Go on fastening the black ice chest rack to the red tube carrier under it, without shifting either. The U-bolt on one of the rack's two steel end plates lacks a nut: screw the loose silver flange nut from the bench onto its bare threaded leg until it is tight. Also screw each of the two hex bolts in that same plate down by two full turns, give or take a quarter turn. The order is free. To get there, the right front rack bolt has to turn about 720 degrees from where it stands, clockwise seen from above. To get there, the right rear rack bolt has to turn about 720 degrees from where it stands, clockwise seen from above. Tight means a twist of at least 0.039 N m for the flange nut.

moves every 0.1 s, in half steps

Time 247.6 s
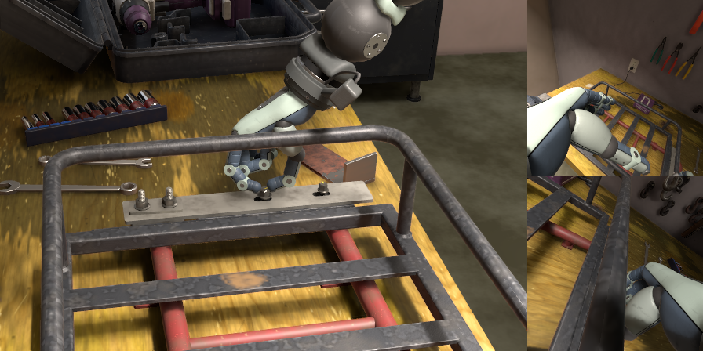C530 R508624455504597476402508519001t512529591i516547592m505538554r492536548e565525498 L565532400429553546544483588080t513510603i518411604m503411605r489410602e675523397

R506504502500512500500
Rt509525481i506477480
hold
hold
R502498502500500500500
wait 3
Rt506516490i503484489
Rt501503499i500497499
Rt500499500i500501500
R502500502
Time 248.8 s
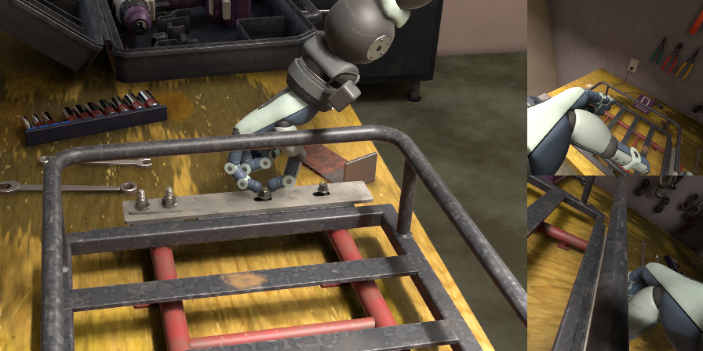C530 R508623455502597476403508521001t512529591i515547593m505538553r492536547e566525497 L565531400429553546544483588080t513510603i518411604m503411605r489410602e675523397

Rt500498500i500501500
Rt500498500i500502500
Rt500495500i499505500
Rt501493500i499509499m500499504r500499503
Rt502496500i499506499m500500505r500499504
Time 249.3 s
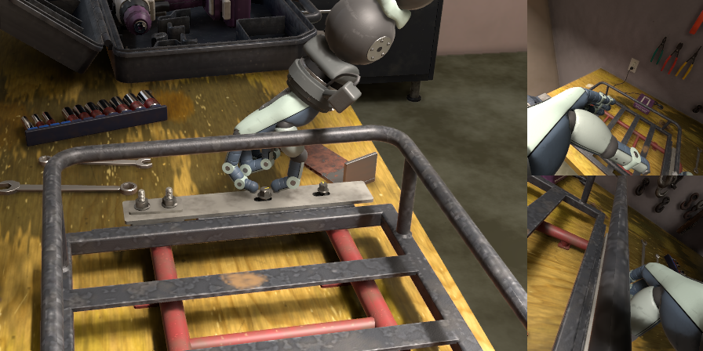C530 R508624455502597476403508522008t512524591i515553592m505537554r492535548e565525497 L565532400429553546544483588080t513510603i518411604m503411605r489410602e675523397

Rt502499500m500500505r500500505
Rm500500505r500499505
Rm500499504r500499504
hold
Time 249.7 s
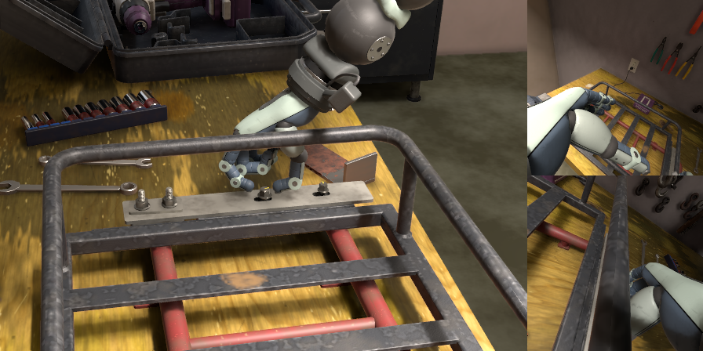C530 R508624455502597476403508522011t514523591i514556592m505537561r492534554e565525497 L565532400429553546544483588080t513510603i518411604m503411605r489410602e675523397

hold
R500500504500494500500m500500501r500500501
R502502502500482498500
R504502502498466498500
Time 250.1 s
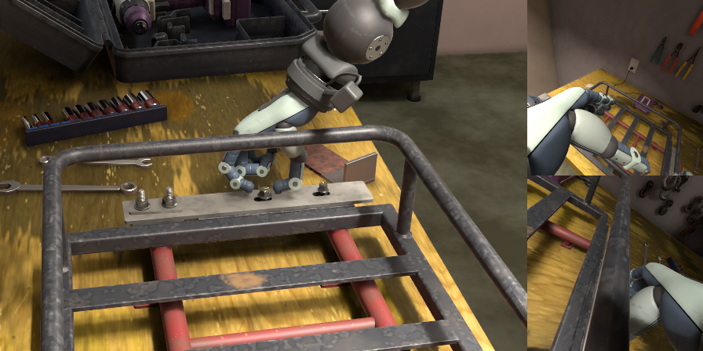C530 R508624455504597477402508515010t514523591i514556592m505536562r492534555e565525498 L565532400429553546544483588080t513510603i518411604m503411605r489410602e675523397

R500500502498448500500
R498498502500436500500
R498498502500428500500
R498498500498424500500
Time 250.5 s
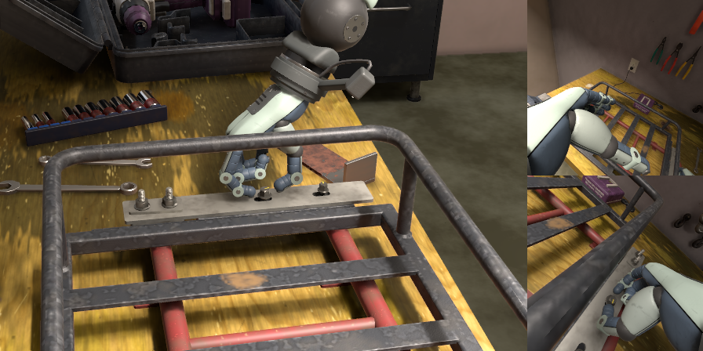C530 R508624455515597481405509470010t514523591i514556592m505536562r492534556e559524507 L565531400429553546544483588080t513510603i518411604m503411605r489410602e675523397

R498498500498424500500
R500498500500424500500
R500498500500424500500
R502500500500428500500
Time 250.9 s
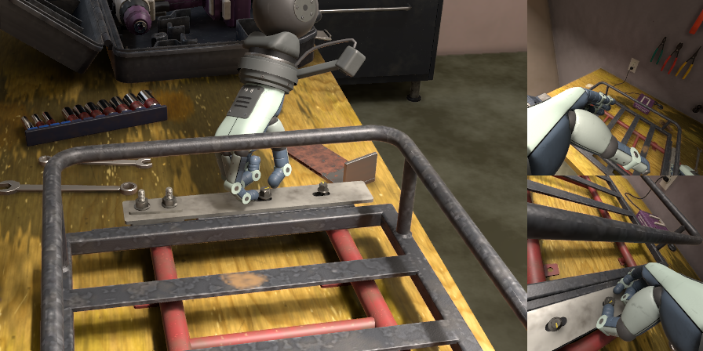C530 R508624455523597492437509423010t514523591i514556592m505536562r492534556e550529514 L565531400429553546544483588080t513510603i518411604m503411605r489410602e675523397

R502500500498434502500
R502498500498446502500
R502498502500462500500
R502498502500476500500
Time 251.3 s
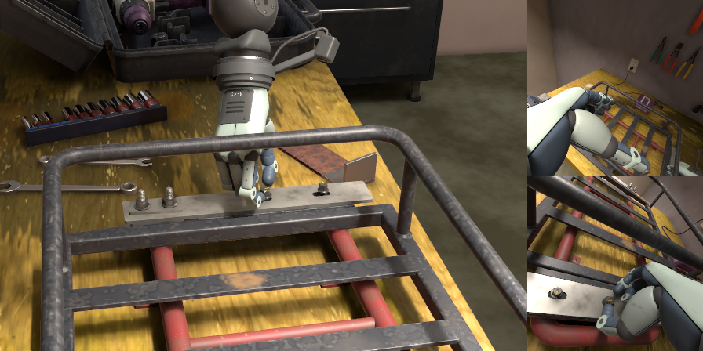C530 R508624455524597502473508404010t514523591i514556592m505536562r492534556e545535515 L565532400429553546544483588080t513510603i518411604m503411605r489410602e675523397

R502500500500488500500
R502498500
hold
hold
Rt500502500i500497500
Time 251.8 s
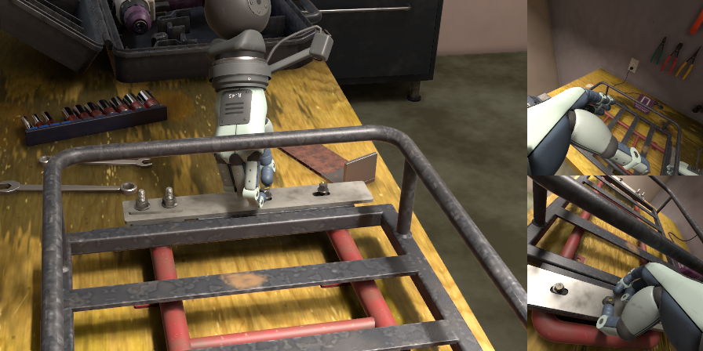C530 R508624455524597503478509403010t514523591i514556592m505536562r492534556e544536515 L565531400429553546544483588080t513510603i518411604m503411605r489410602e675523397

R502498502t501505500i501495500
Ri501495500
Ri501495500
Ri500495500
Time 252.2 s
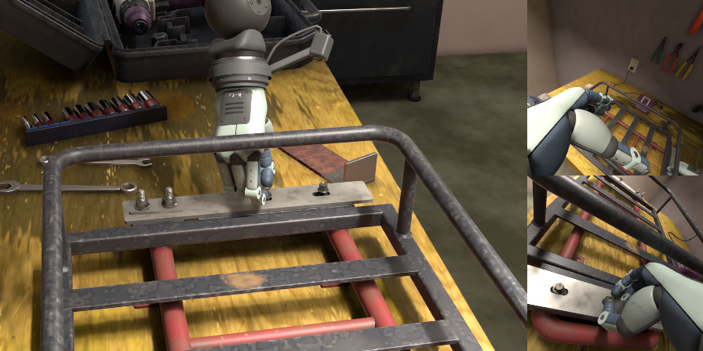C530 R508624455524597503478509403003t515528591i515550592m505536562r492534556e544536515 L565531400429553546544483588080t513510603i518411604m503411605r489410602e675523397

Rt500497500i500495500
Ri501495500
Rt500502498i501495497r500500499
Rt500504498m500500499
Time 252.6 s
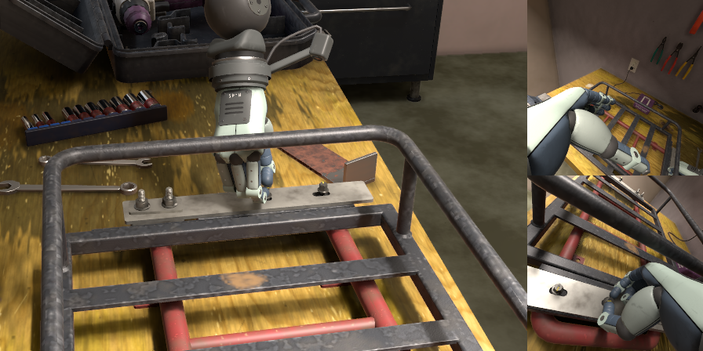C530 R508624454524597503478509403002t515527590i516547592m505536562r492534555e544536515 L565532400429553546544483588080t513510603i518411604m503411605r489410602e675523397

Rt500506498i500495497m500500498r500500498
Ri501495497
Rt500506498i501494497m500500498r500500498
Rt501506497i502493496
Rt501507497i502492496r500501499
Ri502491495m500500499
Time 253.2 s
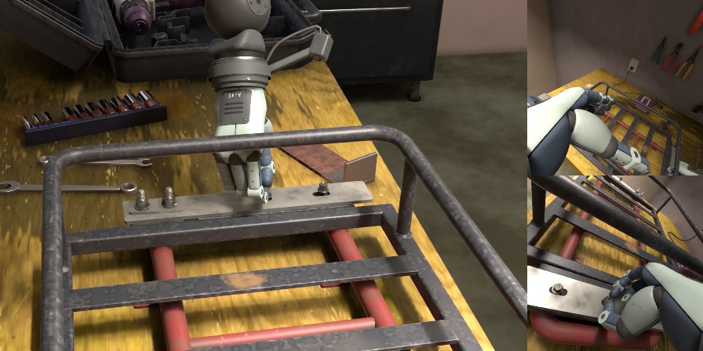C530 R508624454524597503478509403001t515528590i517547592m505536559r492534553e544536515 L565532400429553546544483588080t513510603i518411604m503411605r489410602e675523397

hold
Rt500509496m500500499r500500499
Rt501510495i498490494
Rt502511495i498490494m500500499
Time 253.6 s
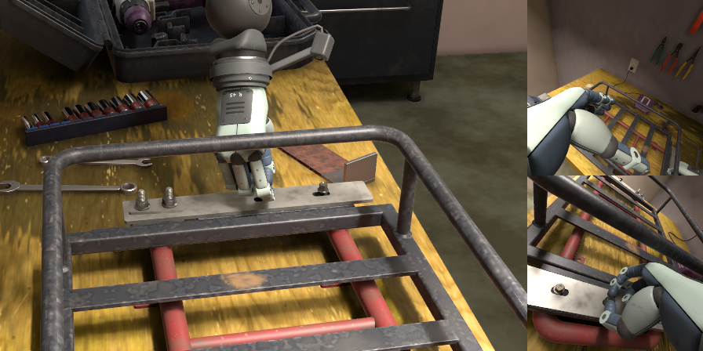C530 R508624455524597503478509403000t514528590i519545592m505536558r492534552e544536515 L565531400429553546544483588080t513510603i518411604m503411605r489410602e675523397

Ri498489493m500500498r500500498
Rt503512494m500500498
Ri501487492m500500498
Rt505513493i501487491m500501498r500501499
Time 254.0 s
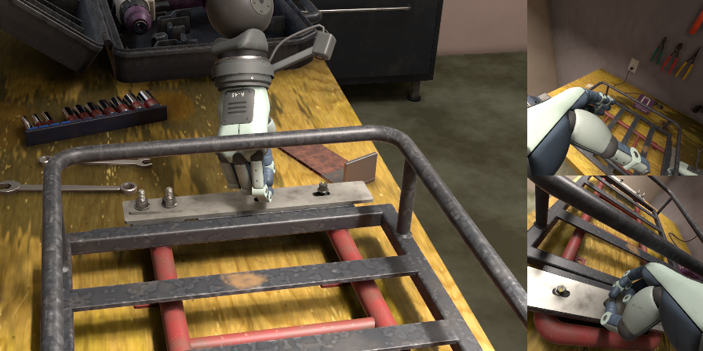C530 R509624454524597503479509403000t512528590i516546592m505537556r492535550e544536515 L565531400429553546544483588080t513510603i518411604m503411605r489410602e675523397

Rt506514493i502486491
Rt506515492
R500500504500500500500i503486490
Rt500512493i503486490m500500501
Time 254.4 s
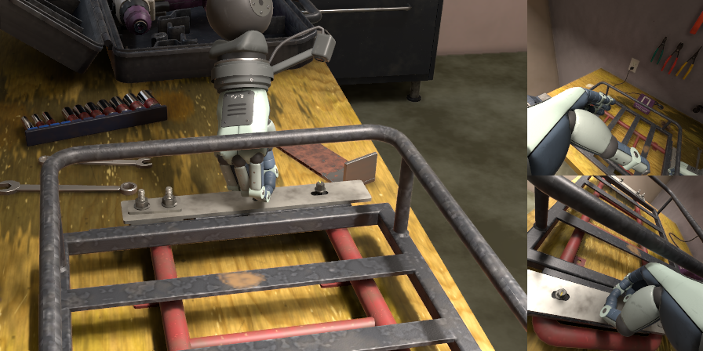C530 R509624454524597503479509403000t517534588i516542590m505537555r492535549e544536515 L565532400429553546544483588080t513510603i518411604m503411605r489410602e675523397

Rt500512493
Rt500513493
R500498504t500514491i503485489
Rt501515491
Rt501516490i504484488m500500499
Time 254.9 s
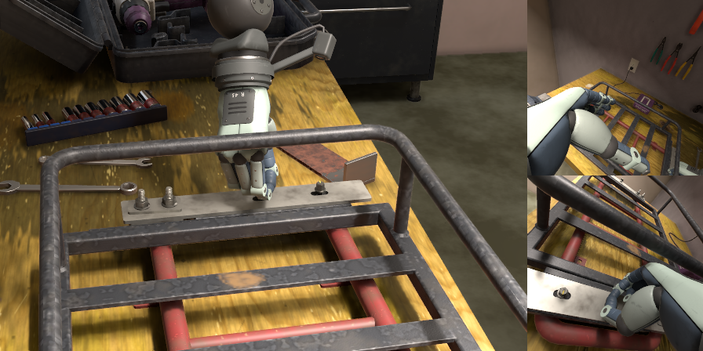C530 R509624454524597503479509403000t516534589i516542591m505537556r492535549e545536515 L565531400429553546544483588080t513510603i518411604m503411605r489410602e675523397

Rt501516489i504485487
Rt501516488
Ri504485486
Rt502516487r500500499
hold
Rt501510491i503491490m500500501r500500501
Rt499498499i500504498m500499504r500499504
Rt498488501i498516501r500498506
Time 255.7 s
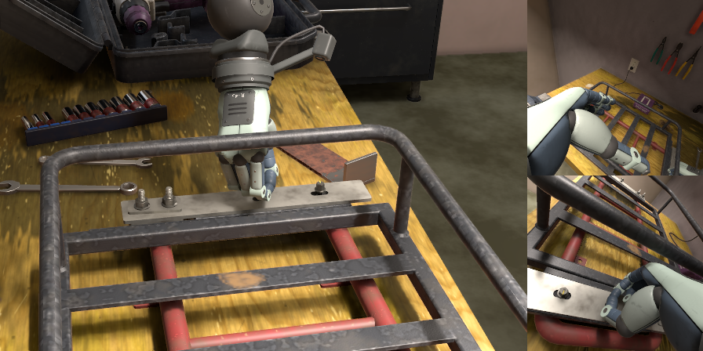C530 R509624454524597504479509403000t517534588i516542590m505537556r492535550e545536515 L565532400429553546544483588080t513510603i518411604m503411605r489410602e675523397

R500498502t498485503i498517503m500500502r500499505
Rt498489503m500500502
Rt499496501i499504501m500500504
hold
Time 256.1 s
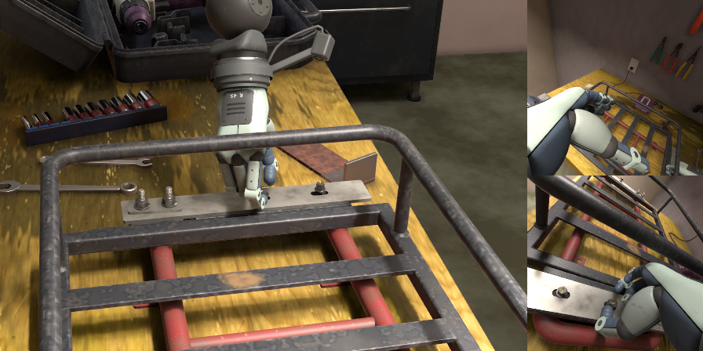C530 R509624454524597503479509403014t514521591i514559592m505536561r492534555e544536515 L565532400429553546544483588080t513510603i518411604m503411605r489410602e675523397

Rt500501500i500499500
Ri500499500
Rt500501500i500498500
R496500506500502500500
R491502507t500501500
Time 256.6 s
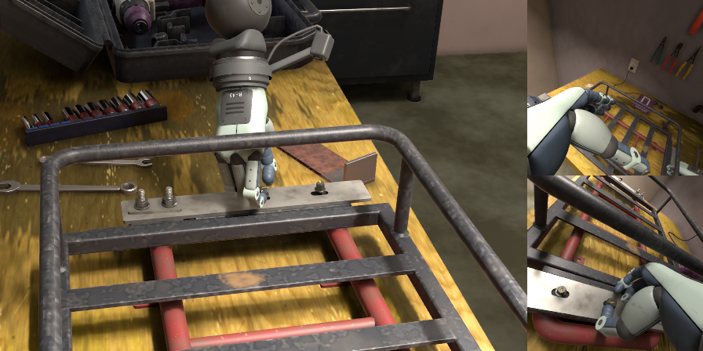C530 R508624455524597503478509403012t514522591i514557592m505536562r492534555e544536515 L565531400429553546544483588080t513510603i518411604m503411605r489410602e675523397

R493502508500502500500i500499499
hold
Rt500501500
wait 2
R502496500
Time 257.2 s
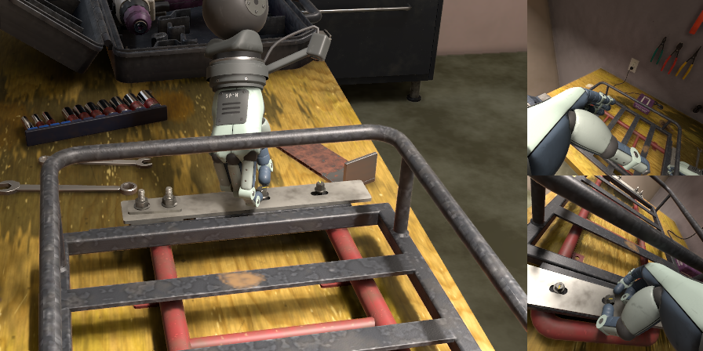C530 R507624455524597503477509403010t514523591i514556591m505536562r492534555e544537515 L565531400429553546544483588080t513510603i518411604m503411605r489410602e675523397

hold
R502496500
hold
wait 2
R500500502t500502500i500497500
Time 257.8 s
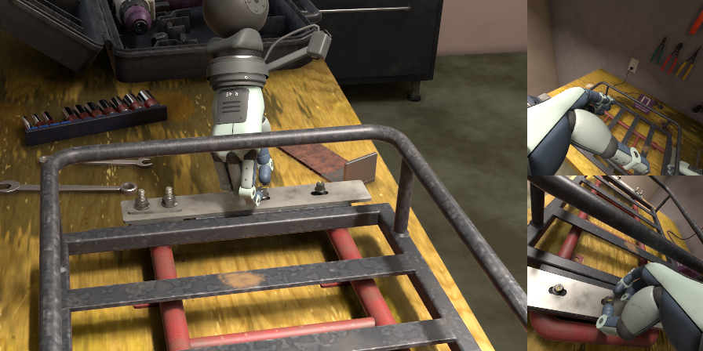C530 R507624455524597503477509403010t514523591i514556591m505536562r492534555e544537515 L565531400429553546544483588080t513510603i518411604m503411605r489410602e675523397

Rt500504500i500495500
R502500504
Rt500503500i500495500
Ri500495500
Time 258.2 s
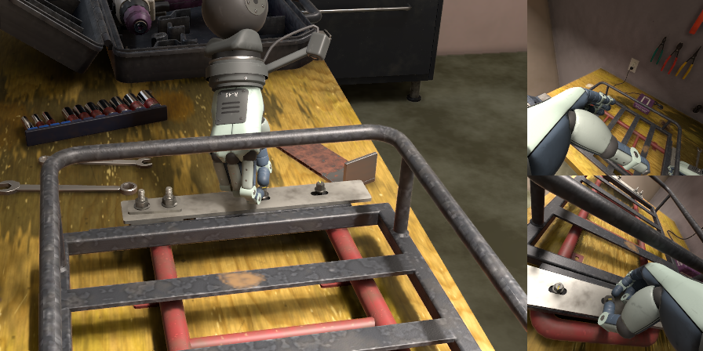C530 R507624455524597503477509403003t514527591i515550592m505536562r492534555e544537515 L565531400429553546544483588080t513510603i518411604m503411605r489410602e675523397

Rt500502500i500495500
Rt500502500i500499500
Rt500501500
R502500502t501503498i501495497m500500499
Ri501494497r500500499
Rm500500498
Rr500500498
Ri501495498
hold
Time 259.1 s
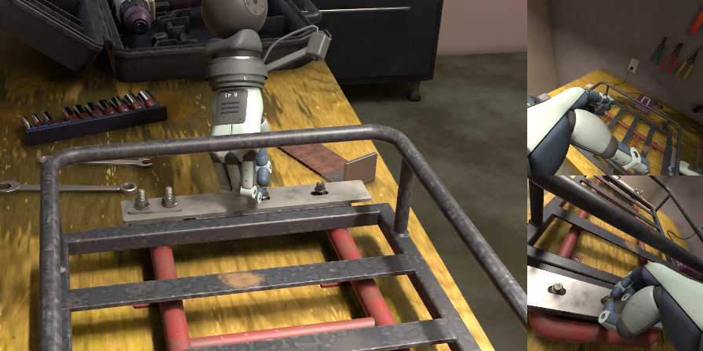C530 R507624455524597503477509403001t515528590i515548592m505536560r492534553e544537515 L565532400429553546544483588080t513510603i518411604m503411605r489410602e675523397

hold
hold
Rt500505498i501494497m500500499
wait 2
Rt500507497i501492496m500500499r500500499
hold
Rt501508496i502491495
hold
Rt501509495i502489494m500500499r500500499
hold
Rt500511495i501488493
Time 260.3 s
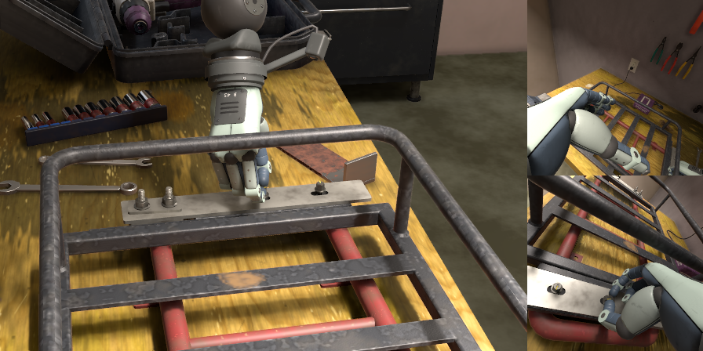C530 R507624455524597503477509403001t515528590i518548592m505536558r492534552e544537515 L565532400429553546544483588080t513510603i518411604m503411605r489410602e675523397

hold
Rt501512494i500487492m500500499
hold
Rt503513493i503486491r500501499
hold
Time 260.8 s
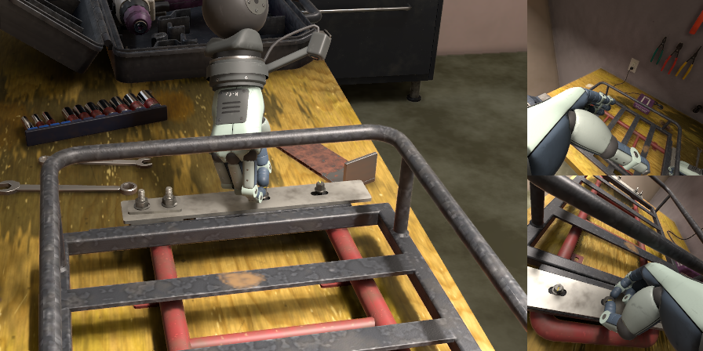C530 R507624455524597503477509403001t514528591i515548592m506536557r492534551e544537515 L565531400429553546544483588080t513510603i518411604m503411605r489410602e675523397

Rt503515492i503485490
R500500504500504500500
R502500504500516500500t503516491i504484489m500501499
R502500504500530500500
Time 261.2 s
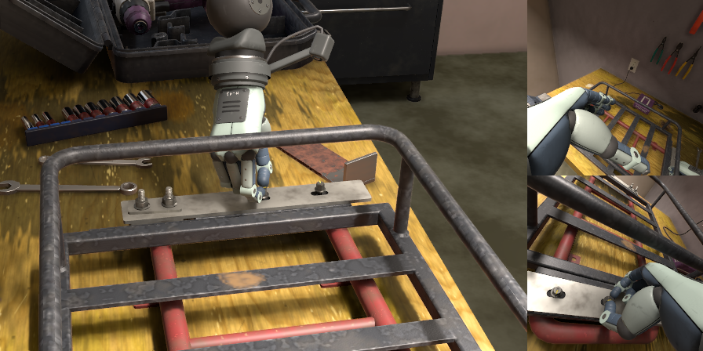C530 R507624455524597501469509405001t514529590i515547592m506537556r492535550e545536515 L565532400429553546544483588080t513510603i518411604m503411605r489410602e675523397

R502500504500538500500t503517490i503483488r500500499
R504500504500538500500
R504500504500536500500t504518489i504483487m500500499
R504500504500534500500
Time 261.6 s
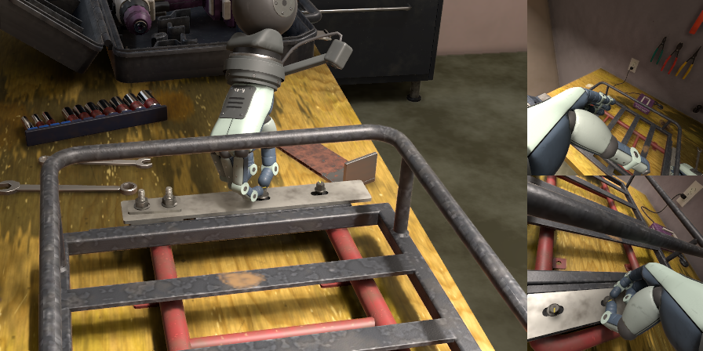C530 R507624455524597494444509418000t512529590i516547592m506537556r492535549e548530515 L565532400429553546544483588080t513510603i518411604m503411605r489410602e675523397

R504500504500534500500t505518489i504481486
R504500504500536500500
R504500504500538500500t507519488i504480485r499500499
R504500504500536500500
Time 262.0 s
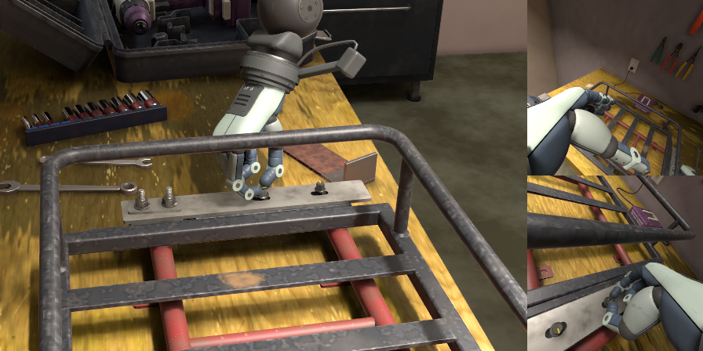C530 R507624455521597488424508436000t511530590i516547593m506537555r491535549e552527513 L565532400429553546544483588080t513510603i518411604m503411605r489410602e675523397

R502502504500524500500t508520487i505479483m500500499r500501499
hold
Rt509521486i505479482
hold
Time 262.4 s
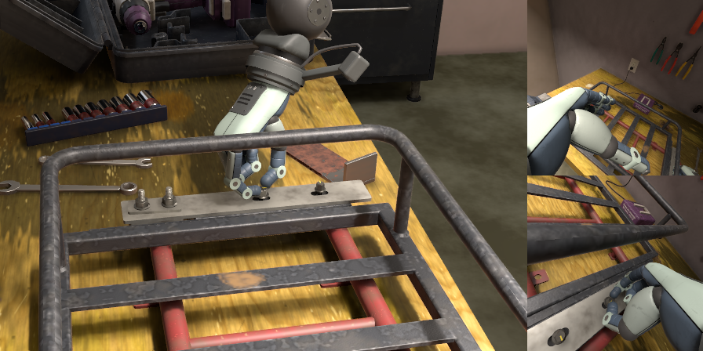C530 R507624455520597486420508441000t511530590i516547593m506537554r492536548e553526512 L565531400429553546544483588080t513510603i518411604m503411605r489410602e675523397

Rt509522485i506478481m500500499r500500499
R504502504500506500500
R504502504500522500500t509523484i506477480
R504502506500534498500
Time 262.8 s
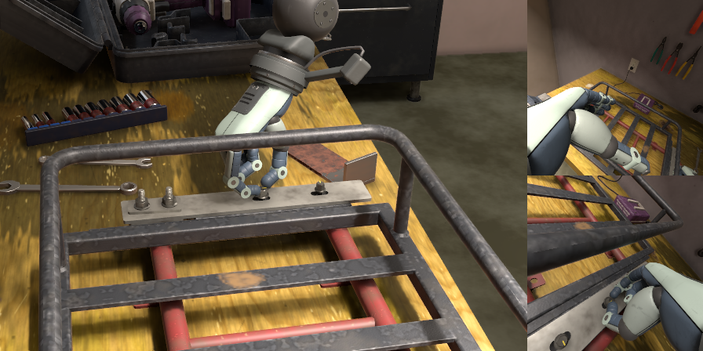C530 R507624455519597485416508447000t511530590i516547593m506537553r492536547e554525511 L565532400429553546544483588080t513510603i518411604m503411605r489410602e675523397

R504502506500538498500t509524483i506477479
R504502504502540500500
R504502504502540500500
R506502504500540498500
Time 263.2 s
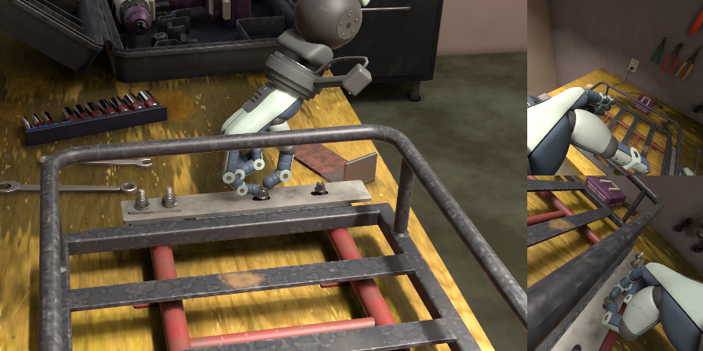C530 R507624455513597480403508477000t511530590i516547593m506537553r492536547e559524507 L565532400429553546544483588080t513510603i518411604m503411605r489410602e675523397

R506502504500540498500
R506502504500540498500
R506502504500540500500
R506502504500538500500
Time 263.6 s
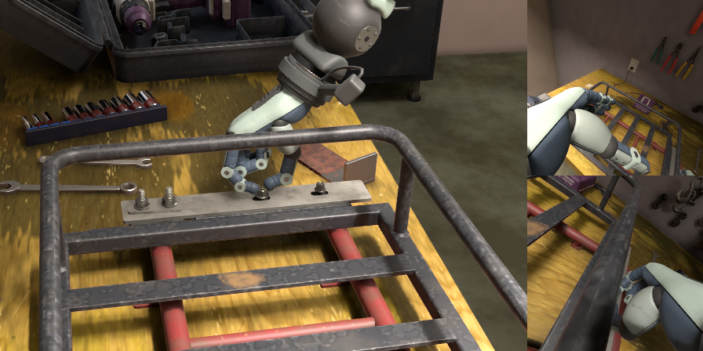C530 R507624455507597477400508502000t511530590i516547593m506537553r492536547e563524501 L565532400429553546544483588080t513510603i518411604m503411605r489410602e675523397

R506502502500534498500
R506502502500528498500t510524482i506477478m500501499
R506502502500516498500
hold
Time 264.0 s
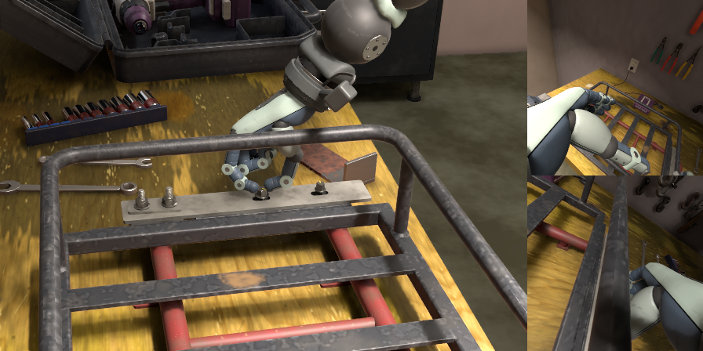C530 R507624455503597476403508522000t511530590i516547593m506538553r492536547e564525498 L565532400429553546544483588080t513510603i518411604m503411605r489410602e675523397

hold
hold
R502498502500500500500
hold
hold
hold
R502498502500500500500
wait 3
Rt509520486i504480483
Rt504508496i501491495
Rt500499500i500501500
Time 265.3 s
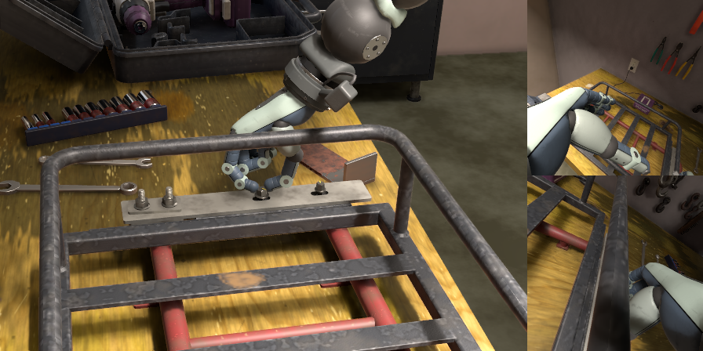C530 R507624455503597476403508521001t512530591i515548593m506538552r492536547e565525498 L565531400429553546544483588080t513510603i518411604m503411605r489410602e675523397

hold
Rt500499500
Rt500498500i500501500
R500500504t500497500i500503500
Rt500494500i499508499m500499502r500499502
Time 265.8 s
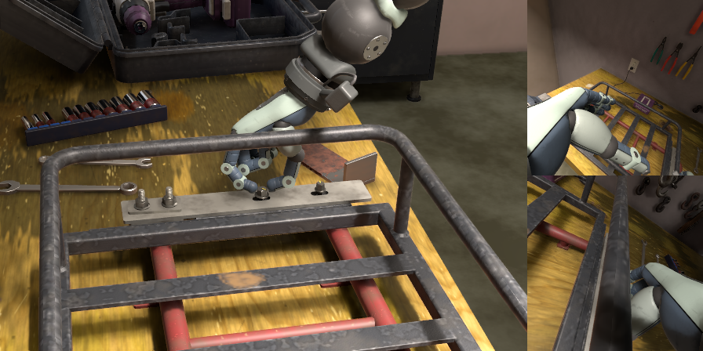C530 R507624455503597476403508521003t512528590i516549593m506538552r492536547e565525498 L565531400429553546544483588080t513510603i518411604m503411605r489410602e675523397

Rt501495500i499507499m500499506r500499504
Rt502497500i499504499m500498506r500498505
Rm500499506r500499505
Rm500500504r500499504
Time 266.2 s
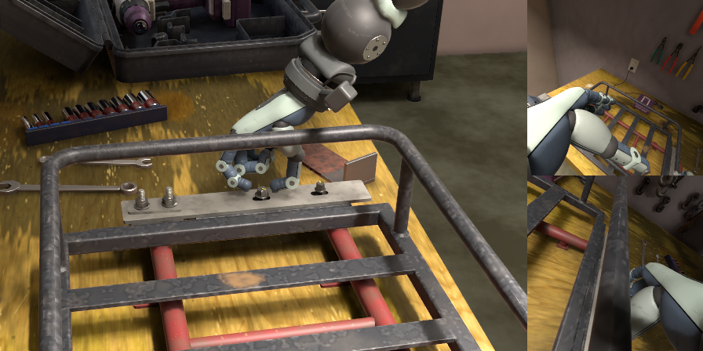C530 R507624455503597476403508521010t514523590i515556592m506536560r492534553e565526498 L565532400429553546544483588080t513510603i518411604m503411605r489410602e675523397

Rm500500503r500500503
hold
R502498502500498500500
R502500502498488500500
R502502502498472500500
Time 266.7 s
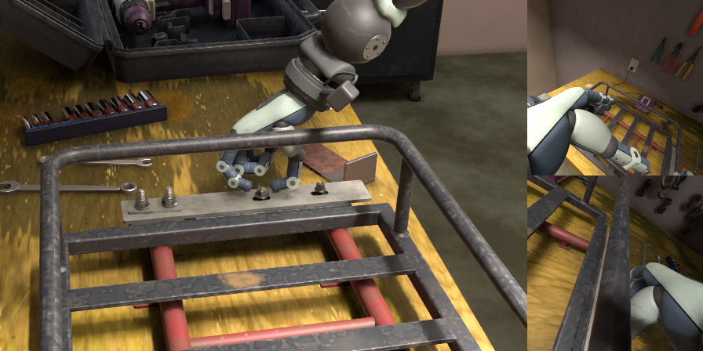C530 R507624455503597476402508520010t514523590i514556592m506536562r492534555e564525499 L565532400429553546544483588080t513510603i518411604m503411605r489410602e675523397

R502502502500454500500m500500501
R500500502500440500500
R498498504500432500500
R498498502500426500500
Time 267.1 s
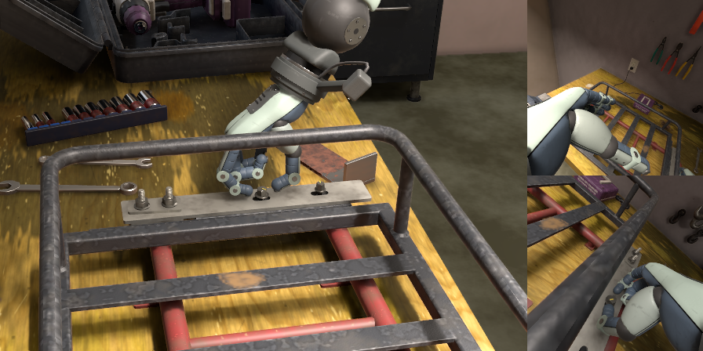C530 R508624455513597480403508476010t514523590i514556592m506536563r492534555e559524506 L565531400429553546544483588080t513510603i518411604m503411605r489410602e675523397

R498498500498424500500
R498500502500424500500
R498498502500424500500
R500498500500424500500
